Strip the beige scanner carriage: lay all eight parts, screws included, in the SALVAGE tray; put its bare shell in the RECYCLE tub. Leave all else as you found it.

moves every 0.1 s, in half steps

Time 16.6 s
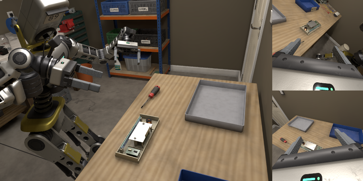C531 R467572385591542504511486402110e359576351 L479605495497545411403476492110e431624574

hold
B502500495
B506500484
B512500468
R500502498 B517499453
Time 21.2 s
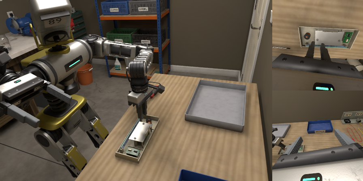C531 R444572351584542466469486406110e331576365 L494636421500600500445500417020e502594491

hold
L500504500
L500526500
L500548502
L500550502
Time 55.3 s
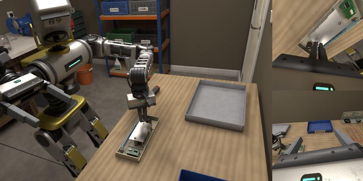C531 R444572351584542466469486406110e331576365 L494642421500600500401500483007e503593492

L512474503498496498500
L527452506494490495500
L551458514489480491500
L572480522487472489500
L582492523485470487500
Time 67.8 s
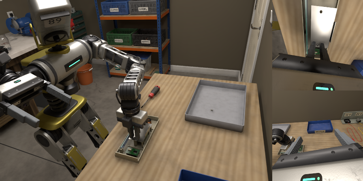C531 R444572351584542466469486406110e331576365 L485646400500600500581500441016e490602471

L502500500500610500500
L500500500500612500500
L500500500500612500500
L500500500500612500500
L500500500500612500500
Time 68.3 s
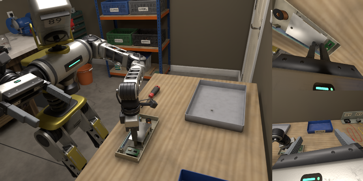C531 R444572351584542466469486406110e331576365 L485646400500600500490500401016e491598472

L500500500500614500500e502494502
L500500500500614500500
L500500500500612500500
L502500500500612500500
L500500500500612500500
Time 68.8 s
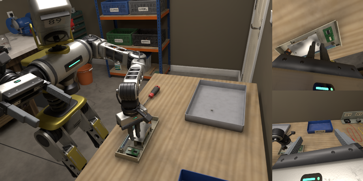C531 R444572351584542466469486406110e331576365 L485646400500600500409500459016e492595472

L500500500500612500500
L500500500500612500500
L500500500500612500500
L500500500500614500500
L500500500500614500500
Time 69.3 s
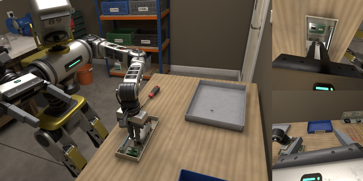C531 R444572351584542466469486406110e331576365 L485646400500600500419500559016e492593472

L500500500500612500500
L500500500500612500500
L500500500500612500500e500502500
L500500500500612502500
L500500500500612502500
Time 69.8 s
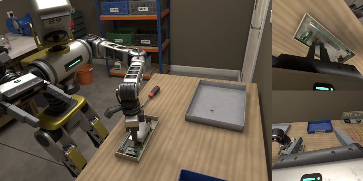C531 R444572351584542466469486406110e331576365 L485646400500600500510500600016e493592472

L500500500500612500500
L500500500500614500500
L500500500500614500500
L500500500500612500500
L500500500500612500500
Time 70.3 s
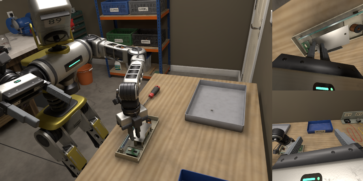C531 R444572351584542466469486406110e331576365 L485646400500600500591500542016e493590472

L500500500500604500500
L500500500500566500500
L500500500500526500500
hold
L500500500500500498484
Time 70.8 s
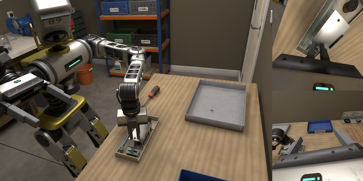C531 R444572351584542466469486406110e331576365 L485646400500600500600500502016e493589472

hold
L500500500500498500500
hold
hold
hold
L500500500500454500500
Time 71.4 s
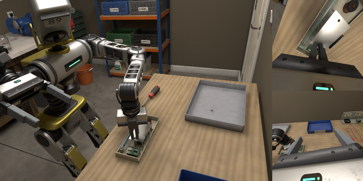C531 R444572351584542466469486406110e331576365 L485646400500600500600500503007e493589472

L500500500500408500500
L500500500500390500500
L502500500500388500500
L502500500500386500500e500510504
L500500500500386500500
